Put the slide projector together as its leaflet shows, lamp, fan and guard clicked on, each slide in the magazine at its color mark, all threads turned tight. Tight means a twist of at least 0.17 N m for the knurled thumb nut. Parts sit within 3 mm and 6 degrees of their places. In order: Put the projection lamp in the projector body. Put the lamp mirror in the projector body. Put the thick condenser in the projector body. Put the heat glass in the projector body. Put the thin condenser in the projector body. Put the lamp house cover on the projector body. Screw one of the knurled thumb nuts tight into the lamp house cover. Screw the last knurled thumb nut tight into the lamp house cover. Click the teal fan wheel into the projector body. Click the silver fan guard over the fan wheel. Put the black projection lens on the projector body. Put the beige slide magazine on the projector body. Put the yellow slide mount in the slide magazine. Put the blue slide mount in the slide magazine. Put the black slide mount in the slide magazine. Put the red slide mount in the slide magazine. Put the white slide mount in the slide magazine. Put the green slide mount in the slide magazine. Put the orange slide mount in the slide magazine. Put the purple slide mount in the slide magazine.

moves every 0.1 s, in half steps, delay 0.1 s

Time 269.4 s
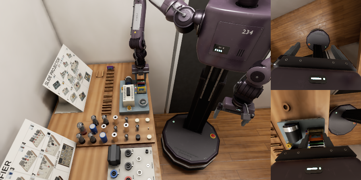C546 R503695463500600500600500505049e509560501 L605666361500600500407500537110e642532347

hold
R503500503500500500510
hold
hold
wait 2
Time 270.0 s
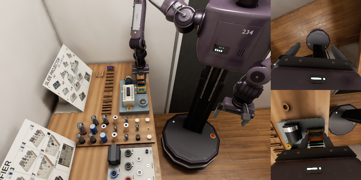C546 R503695463500600500600500505059e509560501 L605666361500600500407500537110e642532347

hold
hold
hold
hold
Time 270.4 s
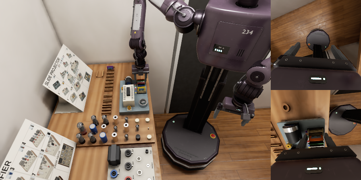C546 R503695463500600500600500505059e509560501 L605666361500600500407500537110e642532347

R503484500
R503468500
R501454502500498500500e534474516
R497448505500492500500e539470517
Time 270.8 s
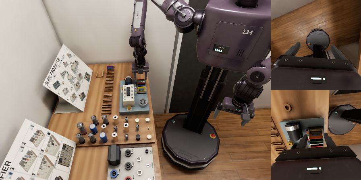C546 R502687463500600500600500507059e514556503 L605666361501600500407500537110e642532347

R484456515498474501500
R471470528500454500500
R461484534500440500500
R456494538500434500505
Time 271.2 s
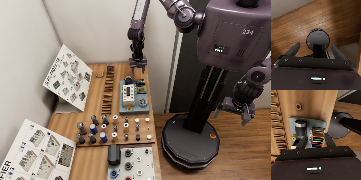C546 R495682469500600500590500543059e519549503 L605666361500600500407500537110e642532347

R456500541500432500500
R456502541500432500500
R457502540498430501500e487500490
R457504540498430501500
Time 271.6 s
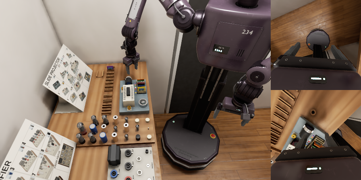C546 R486682477500600499562500579064e516547500 L605666361500600500407500537110e642532347

R456504541500432500500
R456504541501432502500
R456506538498430501500
R456504541500430500500
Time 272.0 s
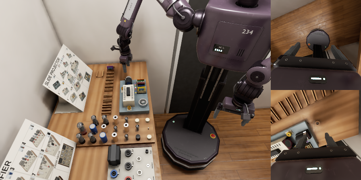C546 R475684486501600499513501599064e511547496 L605666361500600500407500537110e642532347

R456504541500432500500
R456504541498432501500
R457504540500430503500
R457504540501430502500
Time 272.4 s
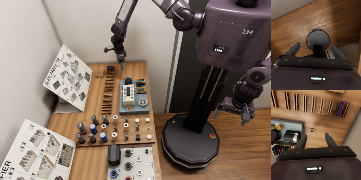C546 R465685495501600499461501592064e505550491 L605666361500600500407500537110e642532347

R457504540500432500500
R455504539500432500500e476526486
R455506539500432500500
R456506541500430500500
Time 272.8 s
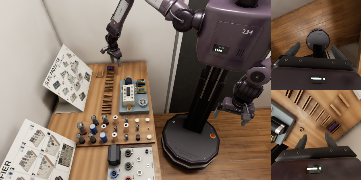C546 R455687503501600500420501559064e500555487 L605666361500600500407500537110e642532347

R457508540500430503500
R457514540500432503500
R462522536500440500500
R468528531500448500500
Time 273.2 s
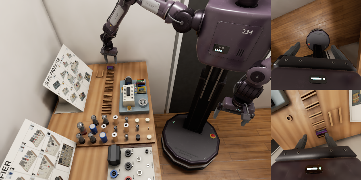C546 R445690512501600500401501512064e494565484 L605666361500600500407500537110e642532347

R479528519500466500500
R492524509501486502500
R500514503500496503500
hold
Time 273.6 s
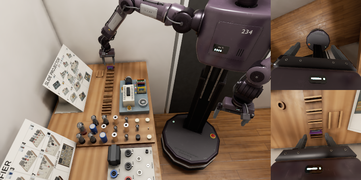C546 R442696514501600500400501496064e492572484 L605666361500600500407500537110e642532347

hold
hold
R503508503
R503518503
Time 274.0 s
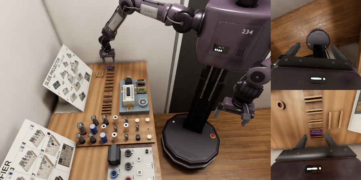C546 R442697515500600500400500496064e492573484 L605666361500600500407500537110e642532347

R503524503
R503526500
R503524500
R503518500
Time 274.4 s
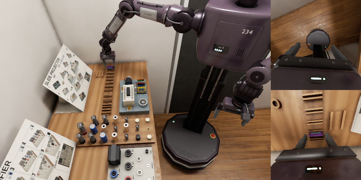C546 R442703515501600500400501496064e491579483 L605666361500600500407500537110e642532347

R503508500
hold
hold
R501498502500500500474
hold
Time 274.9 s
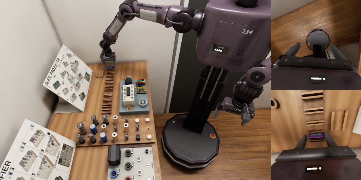C546 R441704515501600500400501496064e491580483 L605666361500600500407500537110e642532347

hold
hold
hold
hold
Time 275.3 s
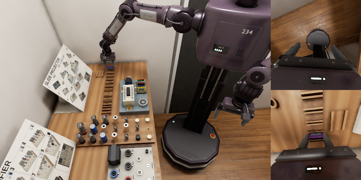C546 R441704515501600500400501496049e491580483 L605666361500600500407500537110e642532347

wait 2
R503482500
R506464501
R513446494
R528438480
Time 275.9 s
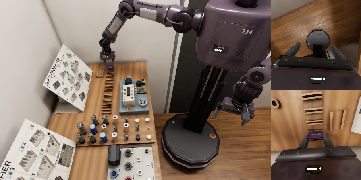C546 R442699515500600500400500496049e492573484 L605666361501600500407500537110e642532347

R551442461e521416501
R574456445
R582468439
R583476438
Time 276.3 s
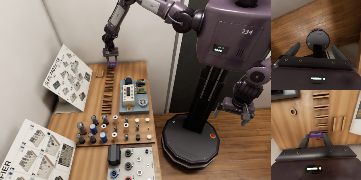C546 R454688505500600500400500496049e498554483 L605666361501600500407500537110e642532347

R584482435
R584482435
R585480436
R585478436e526460494
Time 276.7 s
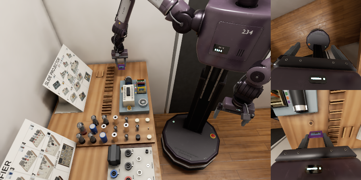C546 R472684490500600500400500496049e503542480 L605666361501600500407500537110e642532347

R587480435e526466497
R584482435e522470495
R585486436
R581496437
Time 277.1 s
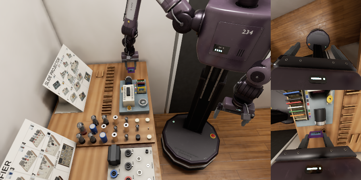C546 R493679474500600500400500496049e508535479 L605666361500600500407500537110e642532347

R562518453
R543536470
R521540488
R506534498500498500500
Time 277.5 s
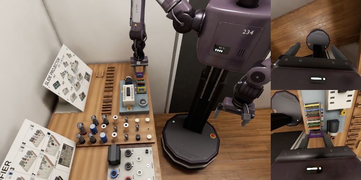C546 R503685466501600500400501496049e503541479 L605666361500600500407500536110e642532347

R503520500
hold
hold
hold
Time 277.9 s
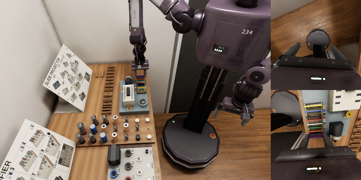C546 R503689466501600500400501495049e502544480 L605666361500600500407500537110e642532347

hold
R501500504
hold
R503504503
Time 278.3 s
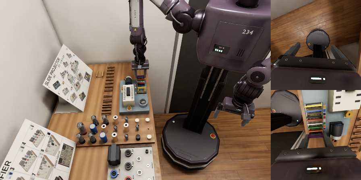C546 R503689467501600500400501495049e502544480 L605666361500600500407500537110e642532347

R503508500
R503510500
R503510500
R501510502
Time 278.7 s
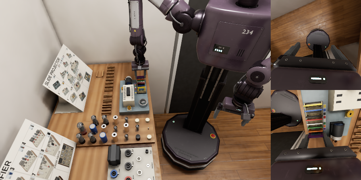C546 R503691467501600500400501495049e500547480 L605666361500600500407500537110e642532347

R501508502
R503508500
R503510500
R503510500
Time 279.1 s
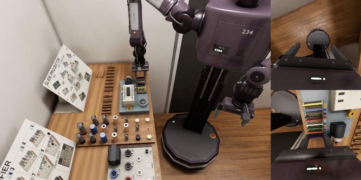C546 R502693467501600500400501495049e499549480 L605666361500600500407500537110e642532347

R503508500
hold
hold
hold
hold
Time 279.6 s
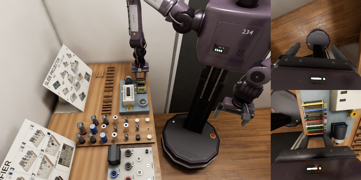C546 R503694467501600500400501495049e498550480 L605666361500600500407500537110e642532347

hold
hold
hold
R503498500500500500510
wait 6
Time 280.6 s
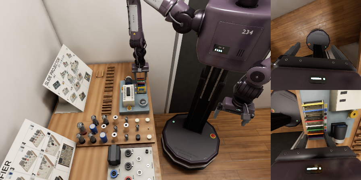C546 R503694467501600500400501495059e498550480 L605666361500600500407500537110e642532347

hold
R501490502
R501476502
R503454500
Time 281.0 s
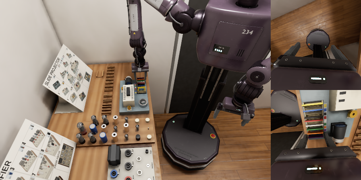C546 R502691467501600500400501495059e499548480 L605666361501600500407500537110e642532347

R504438502500502500540
R504430502500502500540
R504432502498500501540
R503450500498500501540
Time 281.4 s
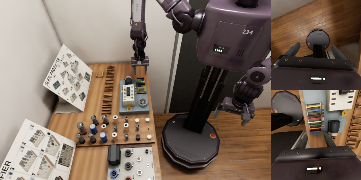C546 R502678467500600500400500496064e510533477 L605666361500600500407500537110e642532347

R503470500500500500540
R501486502500500500531
hold
hold
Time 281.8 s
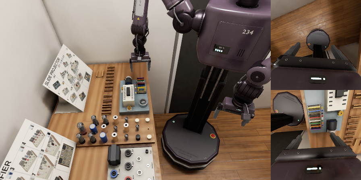C546 R502674467500600500400500496110e513530476 L605666361501600500407500537110e641532347

hold
hold
hold
hold
hold
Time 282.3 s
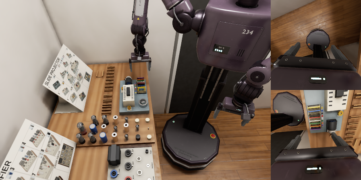C546 R503674467500600500400500496110e513530476 L605666361500600500407500537110e642532347

hold
hold
hold
R501498502
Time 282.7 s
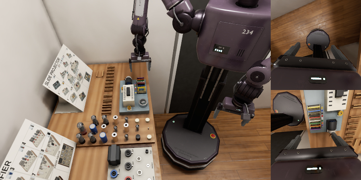C546 R502674467500600500400500496110e513530476 L605666361500600500407500537110e642532347

hold
hold
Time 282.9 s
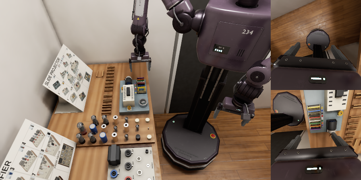C546 R502674467500600500400500496110e513530476 L605666361500600500407500537110e642532347

hold
hold
hold
hold
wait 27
done
